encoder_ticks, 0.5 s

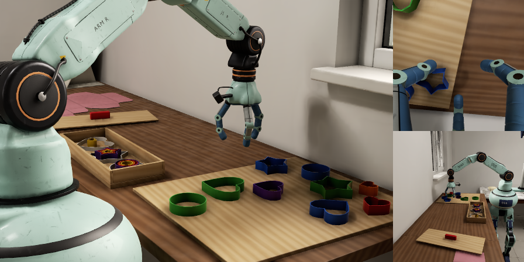R joints 76 50 70 8 59 -58, 145 -605 935, 0 2 -100, 93 -37 0, 79, tips 0 -47 146, 41 24 147, -41 24 147. Torso joints 291. Base. Camera -955 249 1325, 81 -53 -26, -54 -84 0
2907,2621,2845,2142,2720,1389,79,0,-47,146,41,24,147,-41,24,147,291,0,0,2048

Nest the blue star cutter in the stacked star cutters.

2968,2747,2661,2134,2780,1346,79,0,-48,146,41,24,147,-41,23,147,291,0,0,2048
